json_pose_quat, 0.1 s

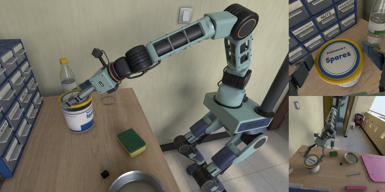R 793 33 1024, 77 -34 -54, -41 -91 -1, 116. Camera 701 582 1343, -26 -81 -53, -96 28 4
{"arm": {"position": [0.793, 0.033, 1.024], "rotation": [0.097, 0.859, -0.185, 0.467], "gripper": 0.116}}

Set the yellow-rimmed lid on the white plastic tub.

{"arm": {"position": [0.792, 0.032, 1.022], "rotation": [0.097, 0.859, -0.186, 0.467], "gripper": 0.109}}
